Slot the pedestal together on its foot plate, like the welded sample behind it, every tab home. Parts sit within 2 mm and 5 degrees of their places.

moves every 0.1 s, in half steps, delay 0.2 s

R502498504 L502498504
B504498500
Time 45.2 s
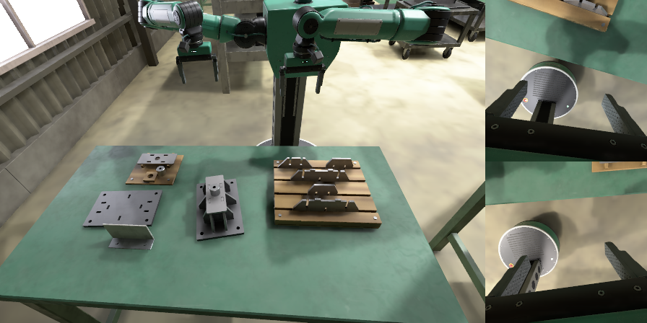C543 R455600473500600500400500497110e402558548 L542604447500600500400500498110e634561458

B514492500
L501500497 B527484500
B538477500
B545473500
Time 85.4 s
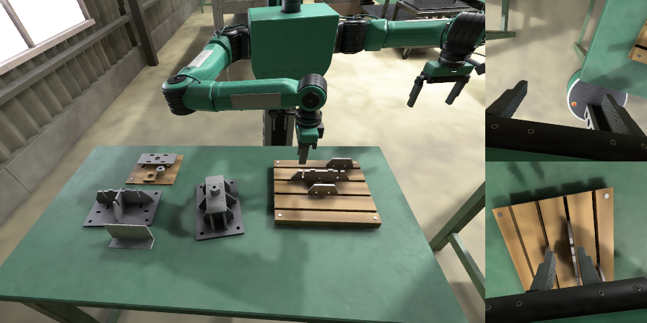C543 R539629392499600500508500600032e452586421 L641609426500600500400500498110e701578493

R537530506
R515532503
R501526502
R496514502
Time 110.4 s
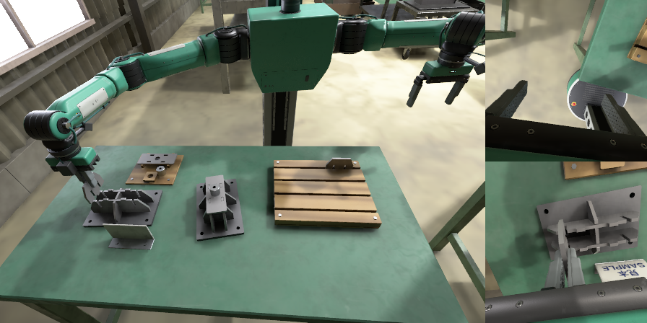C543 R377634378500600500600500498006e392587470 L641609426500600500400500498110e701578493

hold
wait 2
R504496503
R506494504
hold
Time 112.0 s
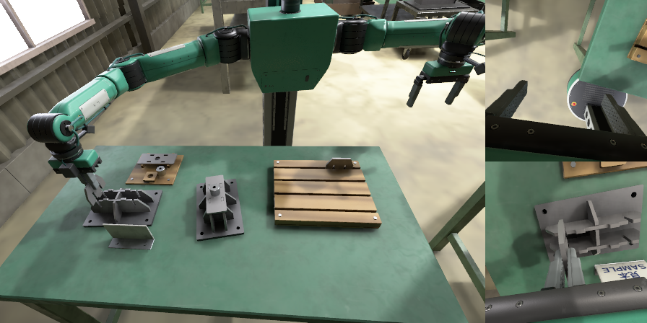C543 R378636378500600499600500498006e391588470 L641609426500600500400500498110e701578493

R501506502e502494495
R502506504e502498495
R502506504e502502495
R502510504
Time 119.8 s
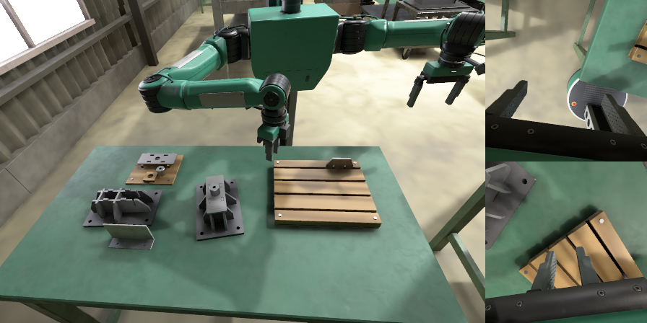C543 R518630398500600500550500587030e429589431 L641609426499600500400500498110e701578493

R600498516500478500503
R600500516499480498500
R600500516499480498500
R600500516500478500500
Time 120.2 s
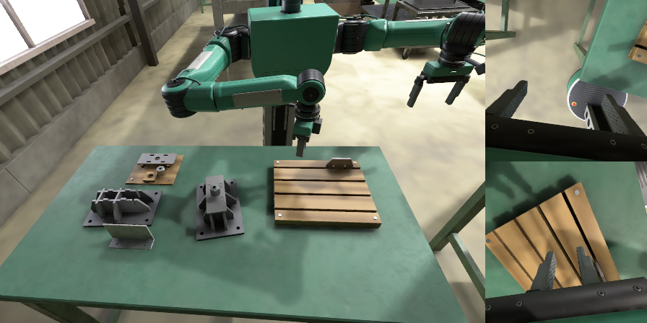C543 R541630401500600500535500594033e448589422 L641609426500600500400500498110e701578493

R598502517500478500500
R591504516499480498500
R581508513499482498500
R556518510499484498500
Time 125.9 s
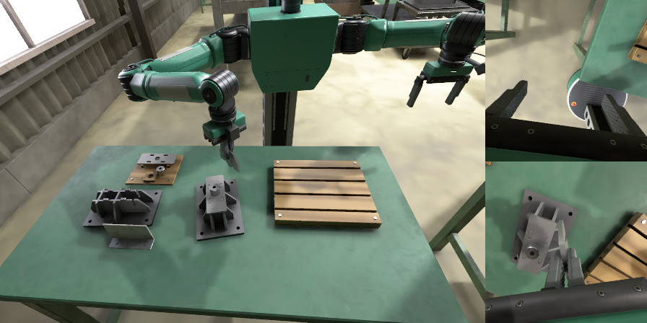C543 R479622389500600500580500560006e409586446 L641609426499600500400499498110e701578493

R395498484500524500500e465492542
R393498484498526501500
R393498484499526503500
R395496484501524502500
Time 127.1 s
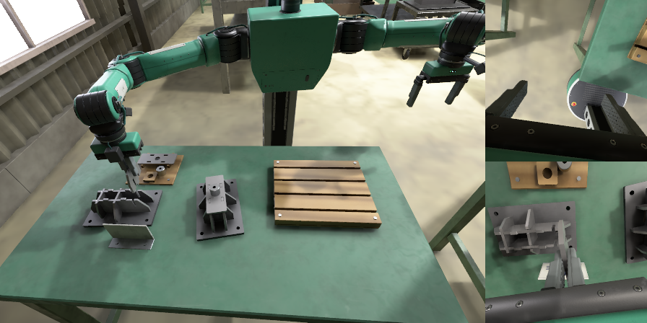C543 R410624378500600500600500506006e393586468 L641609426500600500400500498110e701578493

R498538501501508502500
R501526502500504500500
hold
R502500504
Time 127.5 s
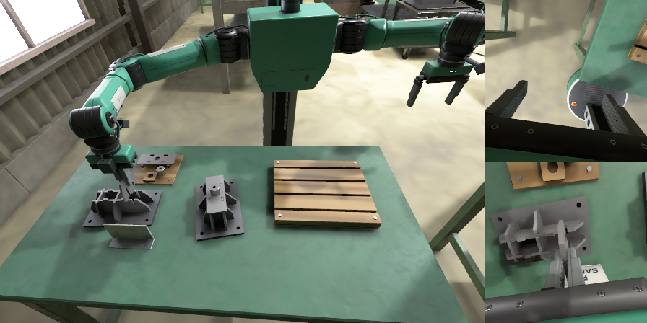C543 R405633377500600500600500498006e392588469 L641609426500600500400500498110e701578493

hold
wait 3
R504496503
R505496502
hold
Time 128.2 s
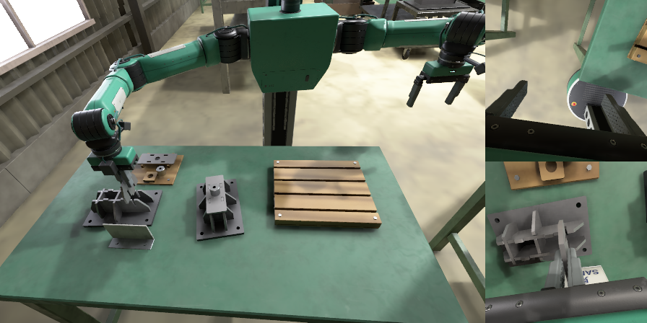C543 R405634377500600500600500498006e392589469 L641609426500600500400500498110e701578493

hold
hold
R501498502
R501502502
R500506504
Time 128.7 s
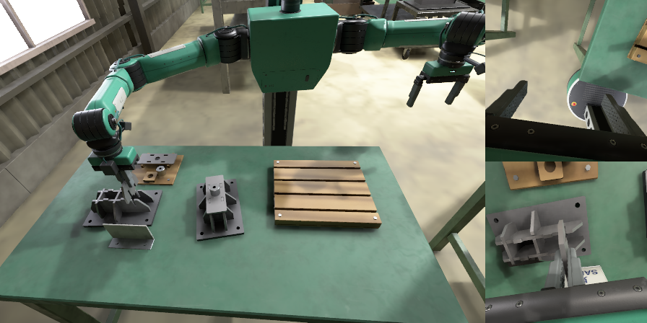C543 R406634377500600500600500498006e392589469 L641609426500600500400500498110e701578493

R500506504498500501500
R500506504e499496503
R499506503
R501506502
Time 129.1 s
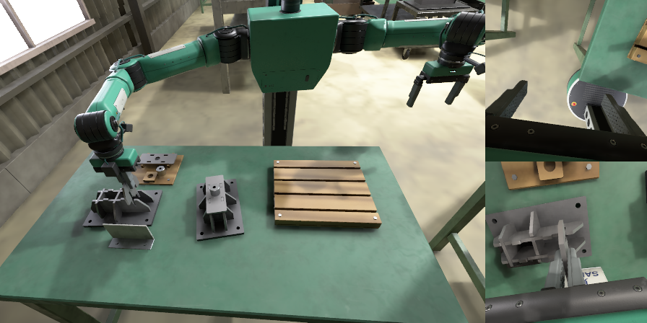C543 R406636377500600499600500498006e392589469 L641609426500600500400500498110e701578493

R501508502
R501508502
R501508502
R502506504
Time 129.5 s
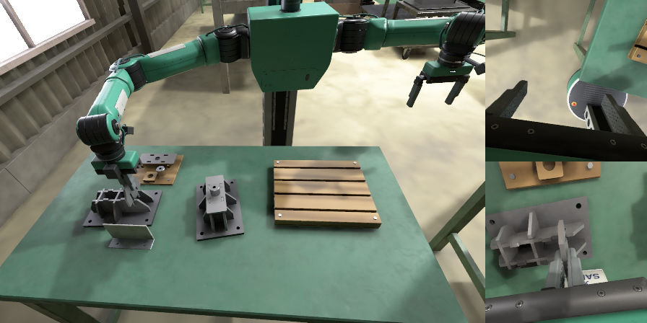C543 R406638377500600499600500498006e392589470 L641609426500600500400500498110e701577493

R501512502
R499514503
R499514503
R499514503
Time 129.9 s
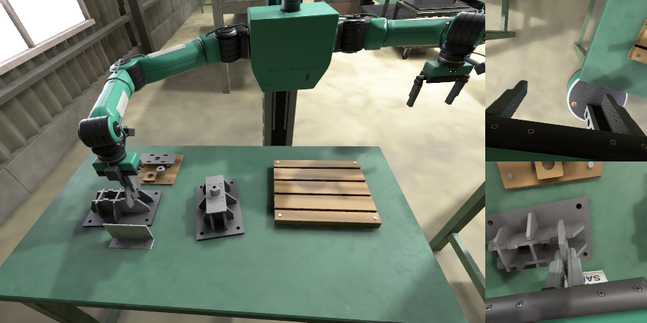C543 R406640377500600499600500498006e392590470 L641609426500600500400500498110e701577493

R499516503
R499516503
R499516503
R499518503
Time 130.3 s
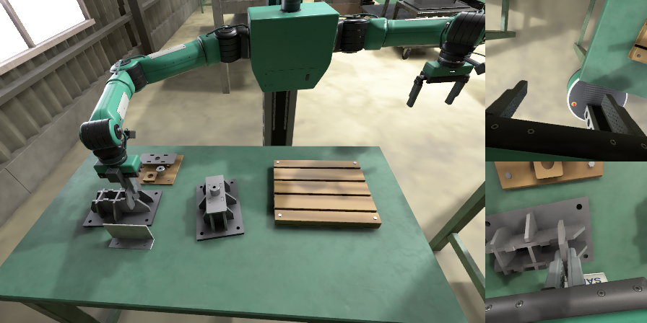C543 R406642377500600499600500498006e392590470 L641609426500600500400500498110e701577493

R499518503
R501516502
R501516502
R499516503
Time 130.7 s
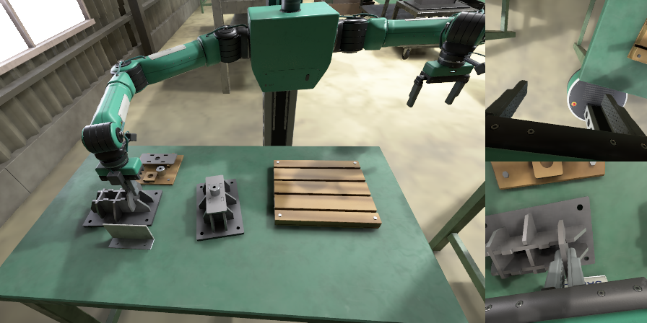C543 R406645377500600499600500498006e392591470 L641609426500600500400500498110e701577493

R499516503
R499518503
R499522503
R499528503
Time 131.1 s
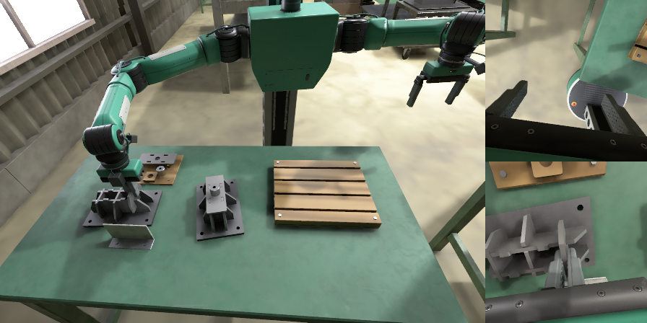C543 R406646377500600499600500497006e392592470 L641609426499600500400499498110e701577493

R501532502
R502528504
R502516504
R502514504
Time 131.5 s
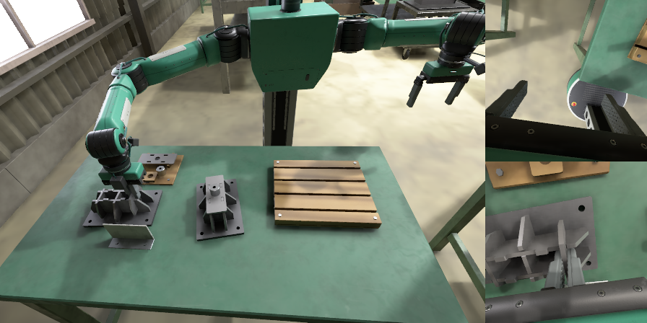C543 R406650377500600499600500497006e392592470 L641609426500600500400500498110e701577493

R502516504
R502516504
R501516502
R501518502
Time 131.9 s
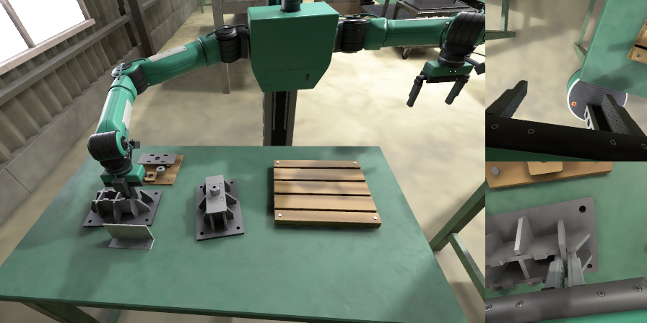C543 R406652377500600499600500497006e392593470 L641609426500600500400500498110e701577493

R502518504
R502518504
R502524504
R502526504
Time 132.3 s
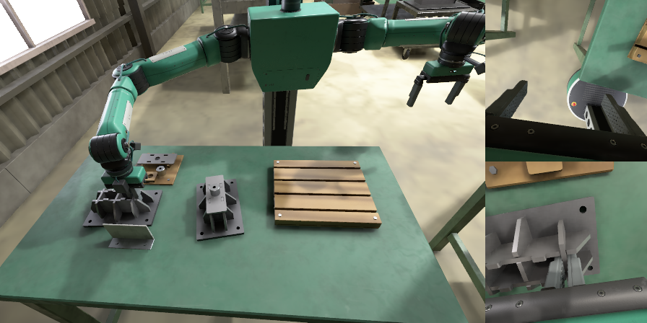C543 R406653377500600499600500497006e392594470 L641609426499600500400499498110e701577493

hold
hold
R502518504499500498514
R502510504
R500490500
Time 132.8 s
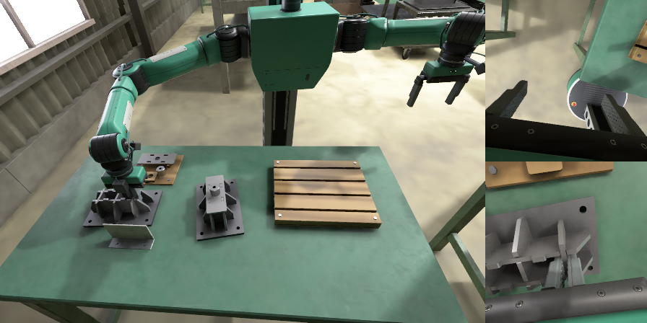C543 R406653377500600499600500497006e392594469 L641609426499600500400499498110e701577493

R502478504
hold
R501494502
hold
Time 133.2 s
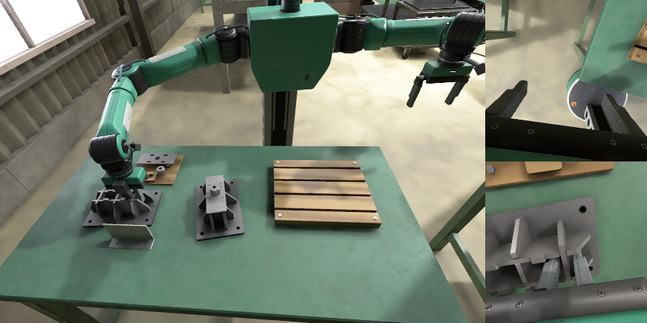C543 R406653377500600499600500497020e392594470 L641609426500600500400500498110e701577493

hold
hold
hold
R499474503
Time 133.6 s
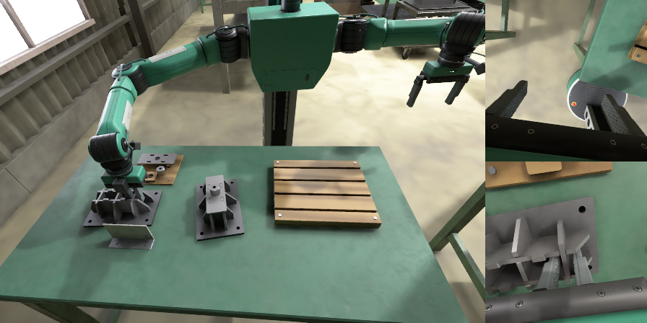C543 R406653377500600499600500497020e392594470 L641609426500600500400500498110e701577493

R500448504500498500503
R500438509500492500500
R501444515500482500506
R500458531500474500500
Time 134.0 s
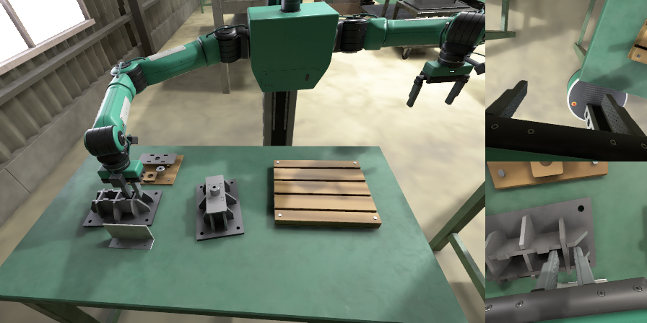C543 R406646377500600499600500499023e392592470 L641609426500600500400500498110e701577493

R498472546502466499506
R496484554502464499500
R497490555500464500506
R498492557500462500500
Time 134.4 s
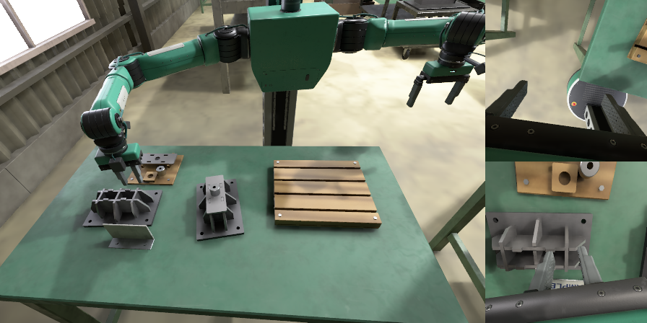C543 R405638385501600499598500521035e389589476 L641609426500600500400500498110e701577493

R499494556502462499506
R499496556502464499500
R497496555500464500506
R497496555500464500500
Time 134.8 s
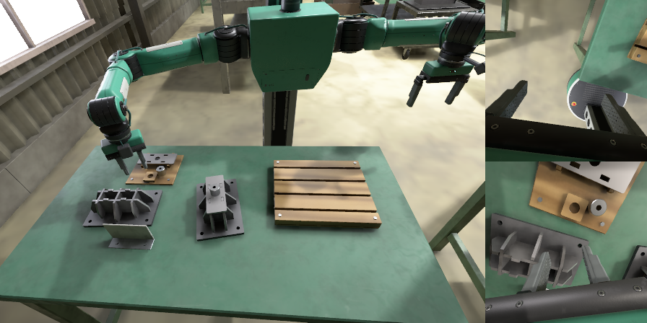C543 R405637397501600499588500547047e384588487 L641609426500600500400500498110e701577493

R498498557502464499505
R498500557502462499500
R497500555500462500506
R499502555500464500500
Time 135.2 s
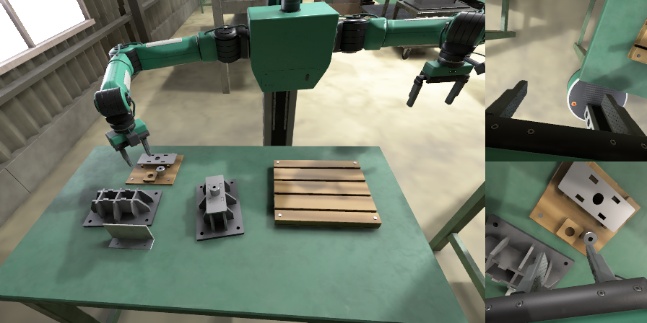C543 R404636409500600500571500570058e381586498 L641609426500600500400500498110e701577493

R499504556500464500506
R498506557500464500500e496494549
R497508555502464499506e497496547
R498516550502464499500e498496544
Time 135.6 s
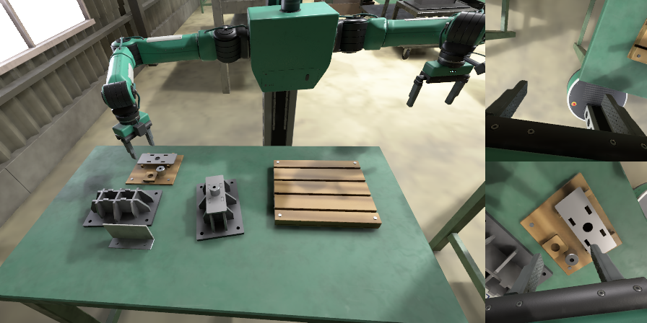C543 R403637421500600499549501587070e380583510 L641609426500600500400500498110e701577493

R498526541500464500506e498494537
R497540526500464500500e499498521
R501546511500466500500
R501540502500478500500
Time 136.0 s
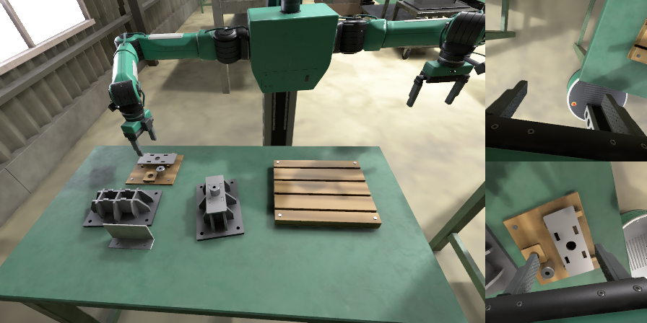C543 R403643431500600500522500597082e380582520 L641609426500600500400500498110e701578493

R501530502500490500500
R499516503
hold
hold
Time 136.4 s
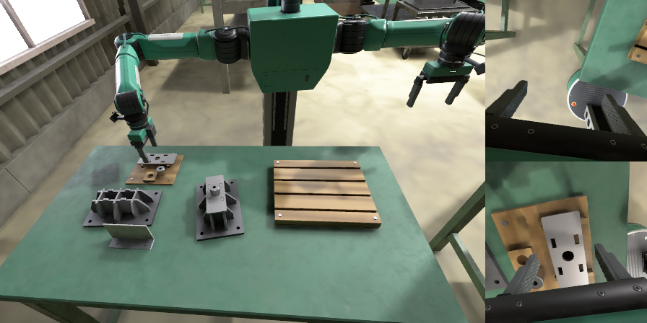C543 R403651431500600500508500600082e380582520 L641609426500600500400500498110e701578493

hold
R501516502500500500497
R501534502500500500490
R501538502
R501528502
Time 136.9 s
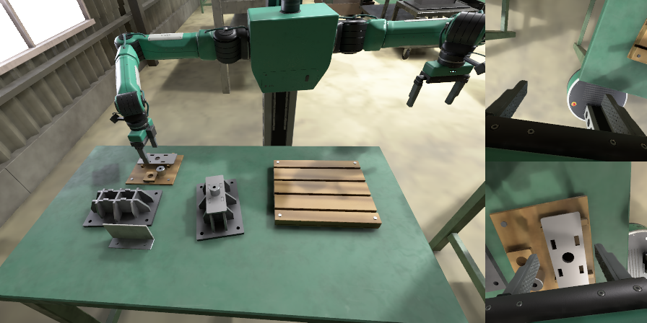C543 R403653431500600500508500600079e380582520 L641609426500600500400500498110e701578493

R501516502
hold
hold
R501496502499500498460
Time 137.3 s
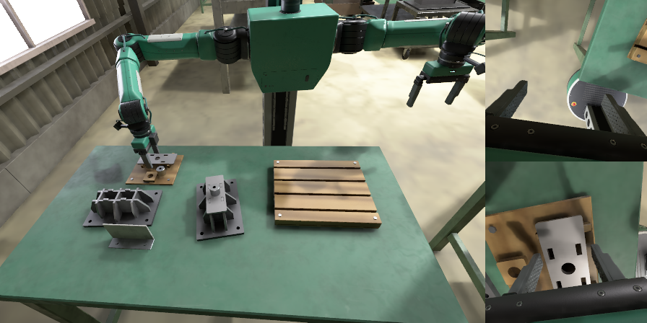C543 R403659431500600500508500600072e380582519 L641609426500600500400500498110e701578493

R501496502499500498460
R501498502500500500460
R501498502498500501490
R501498502498500501490
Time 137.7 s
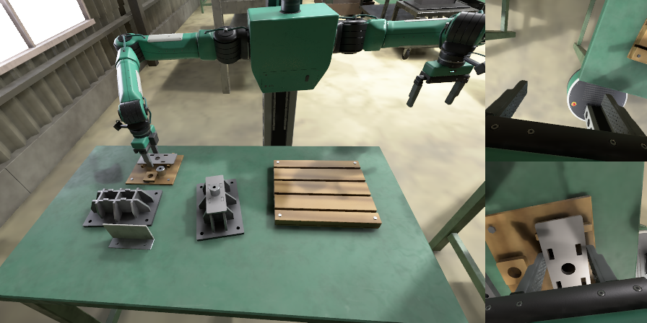C543 R403659431501600500508500600058e380582519 L641609426500600500400500498110e701578493

R501498502500500500490
hold
hold
hold
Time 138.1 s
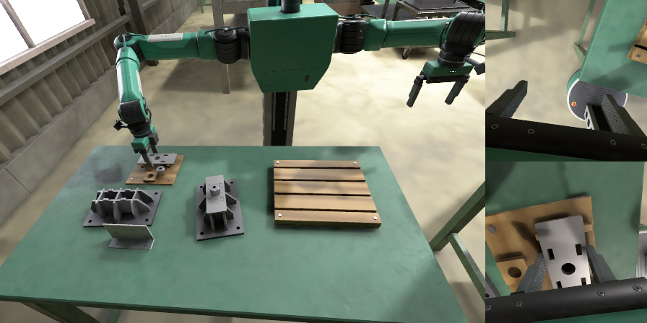C543 R403659431501600500508500600058e380582519 L641609426500600500400500498110e701578493

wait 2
R501476502
R500452500
R499428494
R495410482500498500500
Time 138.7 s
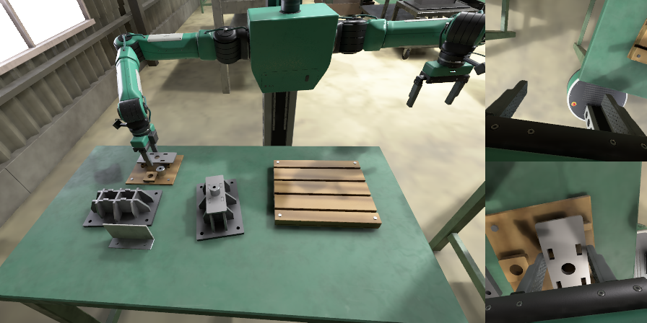C543 R403656431501600500508500600058e380582519 L640609426500600500400500498110e701578493

R487414457
R482432433500498500500
R477454415500498500500
R475472407501496502500
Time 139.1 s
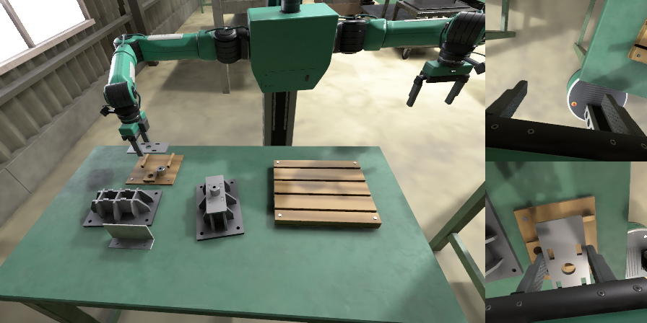C543 R401639424501600500507500600058e380582517 L641609426500600500400500498110e701578493

R474484404e512512404
R474492404498498501500e518508408
R474496404498498501500e525508407
R474500405498496501500e530508404
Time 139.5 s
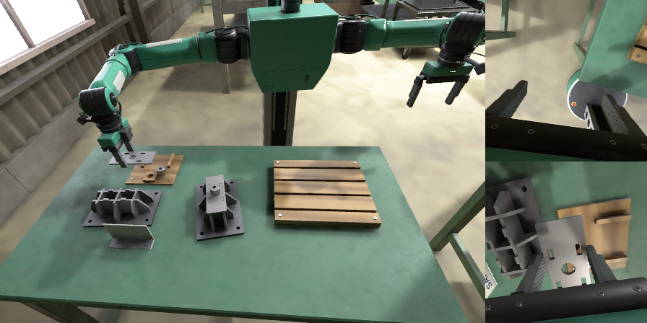C543 R395634403501600501505499600058e381586498 L640609426500600500400500498110e701578493

R476502413
R478508426
R485520449
R491530473499498503500
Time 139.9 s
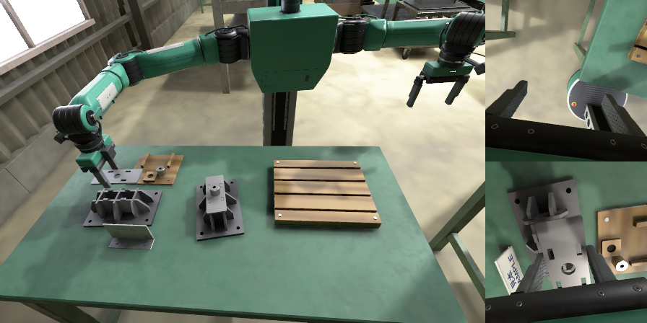C543 R389636381501600500503500600058e389588474 L641609426500600500400500498110e701578493

R495530491
R500522500
R501510502
R501500502499500498500
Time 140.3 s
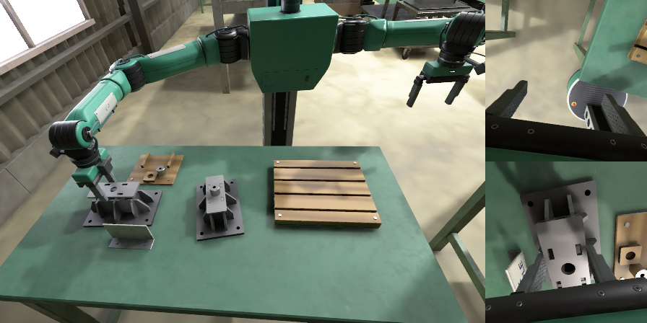C543 R387642377500600500502500600058e391590471 L640609426500600500400500498110e701578493

hold
hold
R502496504
R502500504
R501504502
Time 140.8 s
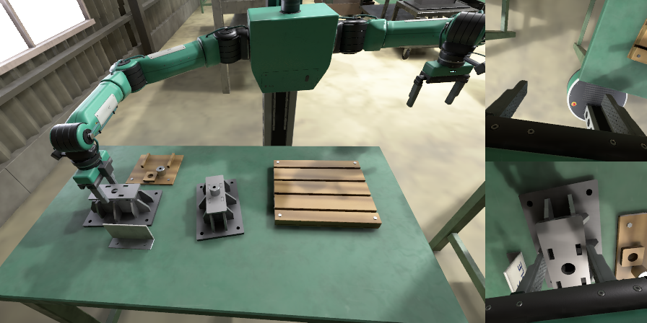C543 R387643377501600500502500600058e391590471 L641609426500600500400500498110e701578493

R501504502502500499500
R501504502
R501504502
R502506504
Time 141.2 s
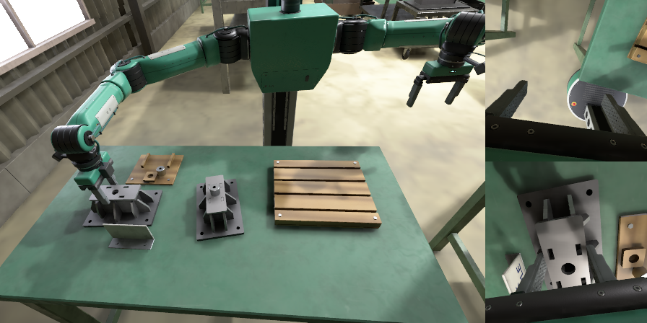C543 R387644377501600501502499600058e391591470 L641609426500600500400500498110e701578493

R502506504
R501508502
R501514502
R501518502
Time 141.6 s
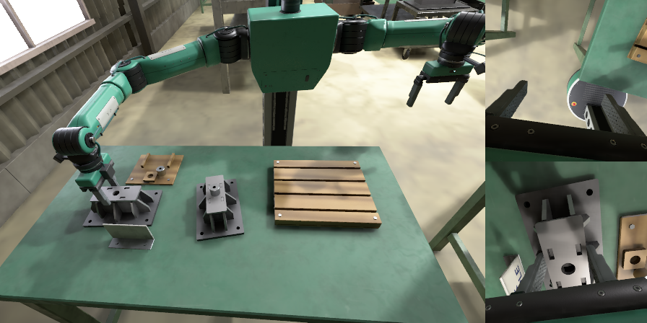C543 R387646377501600500503500600058e391591471 L641609426500600500400500498110e701578493

R501522502
R501520502
hold
hold
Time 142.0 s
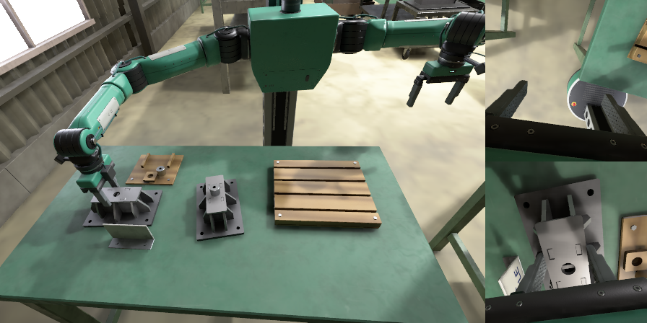C543 R387647377501600500503500600058e391592470 L641609426500600500400500498110e701578493

hold
R501512502501500502514
R501506502
R501498502
R500486504
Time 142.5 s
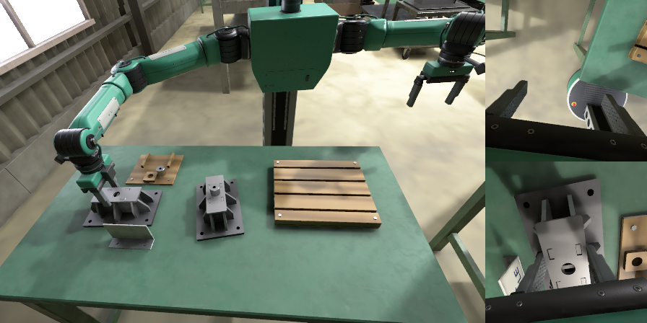C543 R387648377500600500502500600072e392592470 L641609426500600500400500498110e701578493

hold
hold
hold
hold
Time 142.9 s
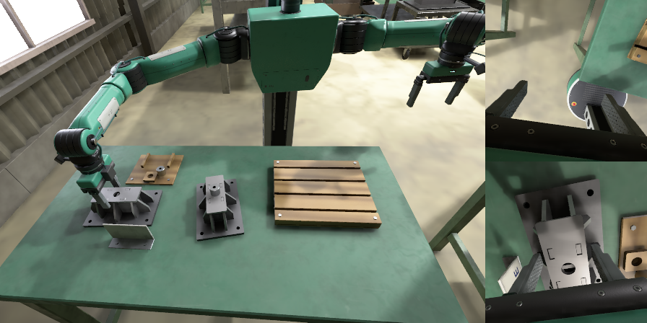C543 R387647377500600500503500600072e391591471 L641609426500600500400500498110e701578493

hold
R501472502
R504444504500498500497
R514430520500492500500
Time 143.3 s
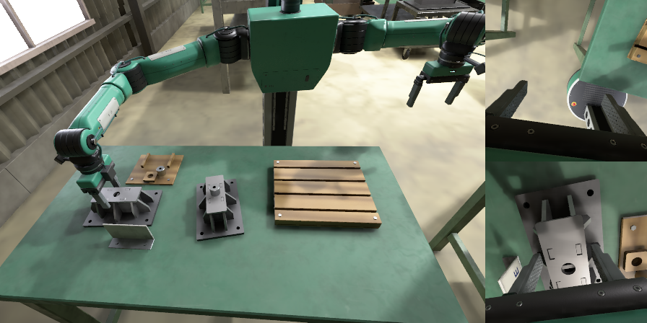C543 R387647377500600501503499600072e391591470 L641609426500600500400500498110e701578493

R528432537500486500496
R545450558499480498500
R559474576499474498496
R563490585502472499500
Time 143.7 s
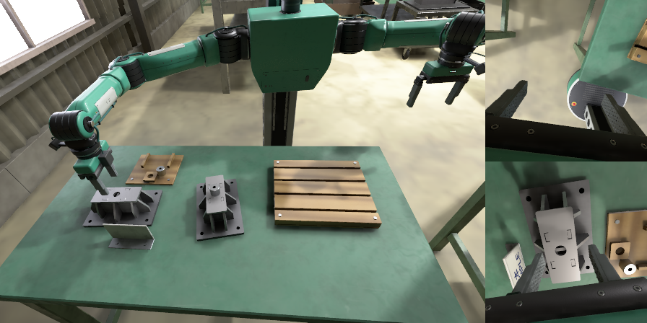C543 R390634381500600500497500600065e389588474 L641609426500600500400500498110e701578493

R563498585502474499496
R565506584502474499500
R564514582502474499496
R552532568501474497500
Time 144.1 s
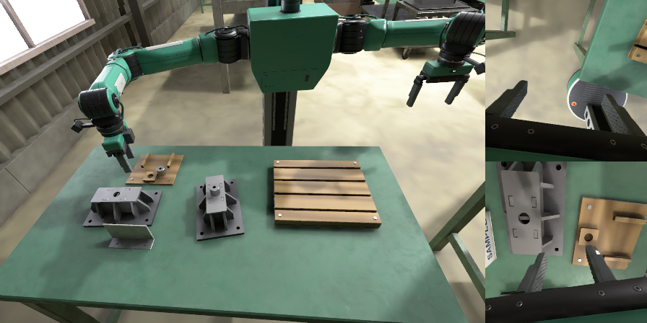C543 R403631398500600500477500597057e384587489 L641609426500600500400500498110e701578493

R539548550501476497500
R521556528502482499500
R505556511500486500500
R501544502499490498500
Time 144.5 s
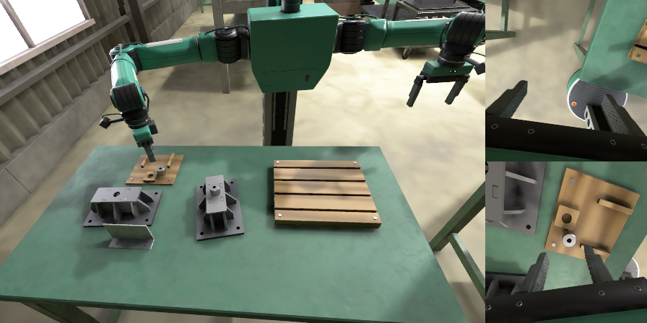C543 R415639413500600500457500590053e381586500 L641609426500600500400500498110e701578493

R501530502500496500497
R501514502
R501502502500500500500
hold
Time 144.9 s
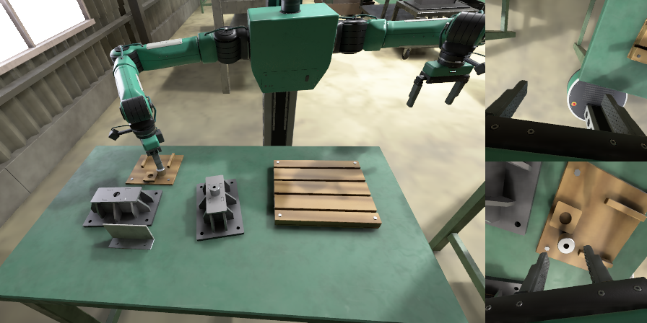C543 R415648413500600500452499588050e381587500 L641609426500600500400500498110e701578493

R499498503
hold
hold
hold
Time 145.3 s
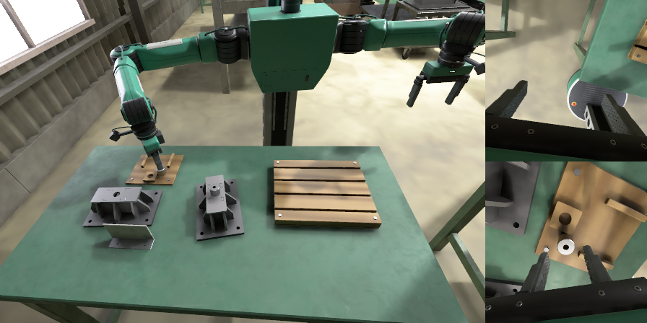C543 R415648413500600500452500588050e381587500 L641609426500600500400500498110e701578493

R501512502
R501526502498500501497
R501532502
R501532502
R501528502
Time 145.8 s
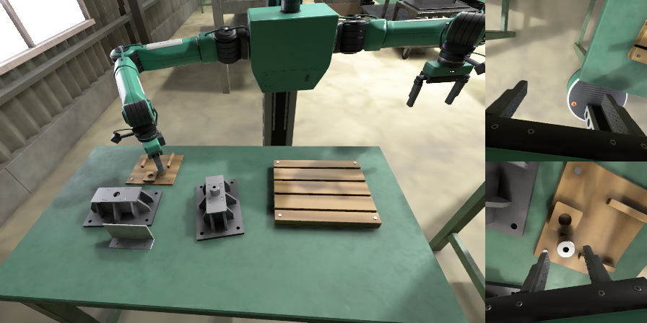C543 R415651413499600500452500588050e381588500 L641609426500600500400500498110e701578493

R500518500
R499508503
hold
R501498502
